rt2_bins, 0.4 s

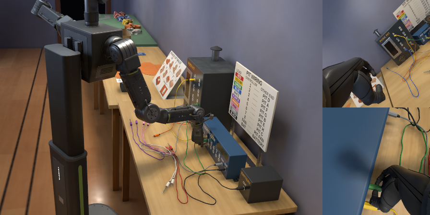R 503 -357 38, 63 26 -73, -55 -51 -66, 3, tips 13 28 90, 16 50 91, 5 37 58, -9 34 51, -18 34 46. L 401 300 353, 29 -17 -94, -82 47 -34, 13, tips 14 -22 90, 14 -58 92, 5 -37 62, -8 -34 55, -18 -33 50. Base. Camera -832 -1374 994, 64 65 -42, 73 -68 5

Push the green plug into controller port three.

0 116 137 129 114 107 159 236 128 130 128 128 126 128 128 128 128 128 128 131 129 127 129 128 128 128 128 128 128 213 128 128 128 128 128 128 128 128 128 128 128 128 128 128 128 128 128 128
